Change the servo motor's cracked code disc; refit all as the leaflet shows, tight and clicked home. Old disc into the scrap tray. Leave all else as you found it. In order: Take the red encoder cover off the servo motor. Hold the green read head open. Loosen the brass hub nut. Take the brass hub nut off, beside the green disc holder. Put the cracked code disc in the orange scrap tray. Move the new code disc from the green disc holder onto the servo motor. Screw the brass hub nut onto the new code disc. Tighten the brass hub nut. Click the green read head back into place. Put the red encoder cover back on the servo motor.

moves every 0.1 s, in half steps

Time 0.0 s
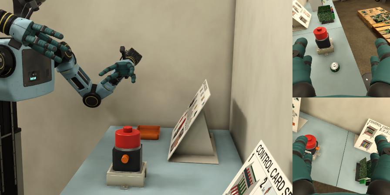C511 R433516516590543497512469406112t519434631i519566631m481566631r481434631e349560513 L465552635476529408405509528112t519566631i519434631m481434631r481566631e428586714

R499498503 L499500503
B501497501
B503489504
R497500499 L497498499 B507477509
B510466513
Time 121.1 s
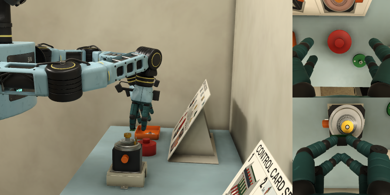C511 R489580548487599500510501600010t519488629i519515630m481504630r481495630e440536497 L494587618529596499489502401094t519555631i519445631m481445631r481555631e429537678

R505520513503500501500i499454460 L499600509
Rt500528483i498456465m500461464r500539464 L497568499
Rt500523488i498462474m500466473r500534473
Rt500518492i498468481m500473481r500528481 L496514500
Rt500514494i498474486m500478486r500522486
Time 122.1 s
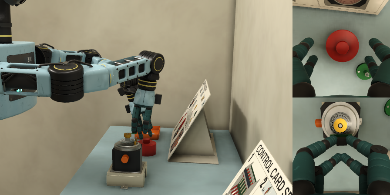C511 R490583552486599501509500600012t519487630i519515631m481505630r481495630e441537500 L495604620531595499498500400094t519555631i519445631m481445631r481555631e428540678

R495498493i498474486
Ri498474486 L498498494
R496500495i498474486
Ri498474486
Ri498474486
Ri498474486 L497498499
Ri498474486
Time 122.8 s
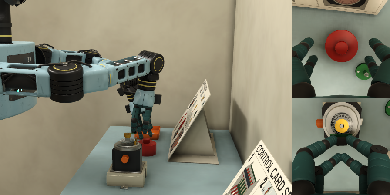C511 R490583551486599501510500600012t519487630i519515631m481505630r481495630e441537499 L495604620531595499498500400094t519555631i519445631m481445631r481555631e429540678

R497504499i498474486 L497512499
R497510499i498474486 L495530498500502500500
R497516499i497474486 L495552498
R497518499i497474486 L495566498
Ri497474486 L497566497
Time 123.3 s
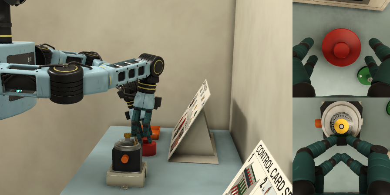C511 R490585551486599501509500600012t519487630i519515631m481505630r481495630e440538499 L495612620531595499497500400094t519555631i519445631m481445631r481555631e429542677

Ri497474486 L497554499
Ri497474486 L497534497
R495500498i497474486
Ri497474486
Ri497474486
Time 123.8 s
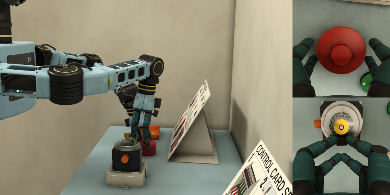C511 R490586551486599501509500600012t519487630i519515631m481505630r481495630e440538499 L494618620531595499497500400094t519555631i519445631m481445631r481555631e430544676

Ri497474486
Ri497474486
R497500499i497474486
R497504499i497474486
R497510499i497474486
R499512498i497474486
R497514499i497474486
R497512497i497474486
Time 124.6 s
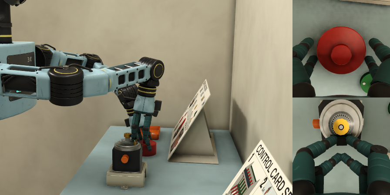C511 R490588551485599501509500600012t519487630i519515631m481505630r481495630e440539499 L494618620531595499497500400094t519555631i519445631m481445631r481555631e430544677

R497510497499500498500i497474486
R497506497i497475486
Rt500519492i497470483m500473482r500527482
Rt500522489i498466479m500469477r500531477
Rt500525486i498462474m500465472r500535472
Rt500528483i498459469m500462467r500538467
Rt500532478i498455461m500458458r500542458 Lt500495500i500505500m500505500r500495500
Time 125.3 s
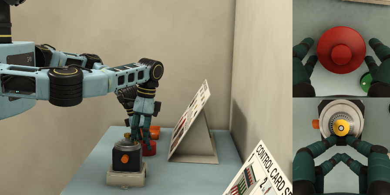C511 R490589551486599501509500600011t519487629i519514630m481504630r481495630e440540499 L494618620531595499497500400094t519555631i519445631m481445631r481555631e430544676

R499508498t500532479i498455461 Lt500488500i500512500m500512500r500488500
R499514498i498455461 Lt500488500m500512500r500488500
R499518498i498455461 Lt500488500i500512500m500512500r500488500
R499522498i498455461 Lt500489500i500512500m500511500r500489500
R499526498 Lt500494500m500509500r500490500
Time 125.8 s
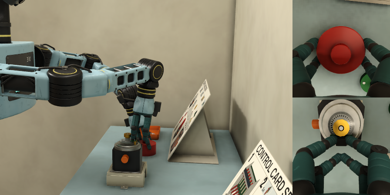C511 R490589551486599502509500600010t519487629i519514630m481504630r481495630e440540500 L494618620531595499497500400073t519544631i519455631m481456631r481543631e430544676

R498530496 Lt500486499i500524498m500523498r500479498
R498536496 Lt500477496i500537493m500535493r500467493
R498540496
R501502497500500500500
R501500497i500455464 Lt499478497
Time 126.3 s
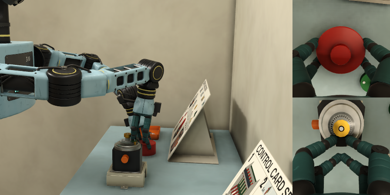C511 R489590551485599502509499600010t519487628i519514629m481504630r481495630e440540500 L494618620531595499497500400069t519542631i519457631m481458631r481540631e430544676

hold
hold
hold
hold
R499500498498502496500t499527484i500459470m500462466r500538466
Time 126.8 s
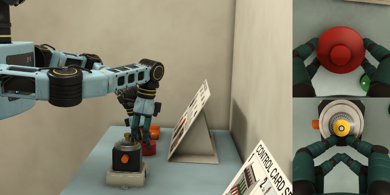C511 R490589551485599502509499600010t519487629i519514629m481504630r481495630e440540500 L494618620531595499497500400069t519542631i519457631m481458631r481540631e430544676

R499498498t500512495i500480491m500481489r500519489 Lt500467493i500550484m500549484r500453484
Rt500499500i500501500m500501500r500499500 Lt500461489i500558476m500557476r500445477
R499498498t500497500i500503500m500503500r500497500 L499496498t500460488i500559475m500557475r500444475
R499496498t500496500i500505500m500504500r500496500 L499478498m500558475
R497494499 L499450498t499461489
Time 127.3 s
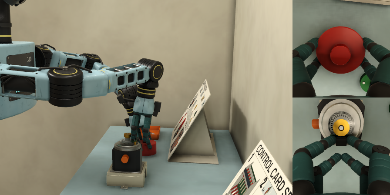C511 R490589551486599501509500600017t519484629i519517629m481508630r481492630e440540499 L494617620531595499497500400068t520541630i519457631m481458631r481540631e430544677

R497484497 L499410498
R495472498500500500500 L497376497
R496450495t500500501i500499501m500509501r500491501 L495354493500502500500
R495434493500496500500t500499501i500500501m500510501r500490501 L493346483500504500500
R489434479500486496500 L489350461501510502500
